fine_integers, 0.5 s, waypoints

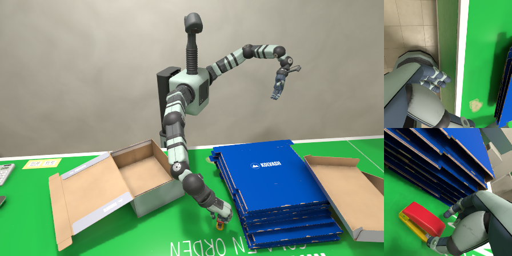R 472 -645 51, -2 7 -100, 98 22 0, 24, tips 13 14 105, 13 65 106, 5 36 62, -8 34 55. L 528 104 268, -16 -97 -20, -4 -20 98, 68, tips 13 1 104, 17 -79 106, 4 -80 105, -11 -80 102. Base. Camera 610 -1160 766, -37 77 -53, 90 43 -1
47187,-64453,5135,-19305,-24046,-657,2429,1311,1368,10473,1278,6472,10562,501,3641,6230,-823,3392,5514,52839,10432,26794,17719,-1535,-1096,6810,1253,107,10435,1731,-7945,10568,376,-7980,10537,-1075,-7954,10208,0,0,0

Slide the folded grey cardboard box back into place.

44494,-62813,13088,-19197,-24138,-698,2431,1297,1381,10474,1342,6431,10566,473,3660,6155,-872,3390,5475,52794,10488,26821,17705,-1546,-1081,6803,1262,149,10431,1735,-7940,10571,367,-8038,10538,-1071,-7974,10206,-6,1,0
